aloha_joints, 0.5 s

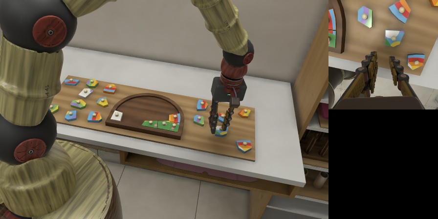R joints 32 20 33 90 1 38 -61, 514 -295 88, 0 1 -100, 48 -88 -1, 27. Torso joints 249. Base. Camera -235 -397 792, 69 28 -67, 42 -91 5
[0.554, 0.351, 0.575, 1.563, 0.018, 0.659, -1.065, 0.20, 0.249, 0.000, 0.000, 0.000]

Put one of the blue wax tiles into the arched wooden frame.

[0.657, 0.524, 0.519, 1.372, -0.001, 0.728, -0.625, 0.20, 0.249, 0.000, 0.000, 0.000]
